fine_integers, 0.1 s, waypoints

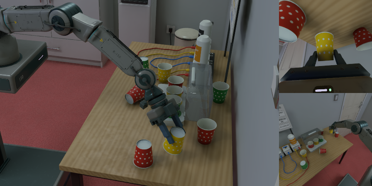R 840 -276 107, 55 -34 -76, 53 85 1, 55. Base. Camera 857 -1207 856, -13 84 -53, 99 17 2
83964,-27639,10653,6802,23520,-2442,5478,0,0,0

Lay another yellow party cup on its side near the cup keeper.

81654,-26007,10653,8409,24558,-2358,5225,-1,0,0
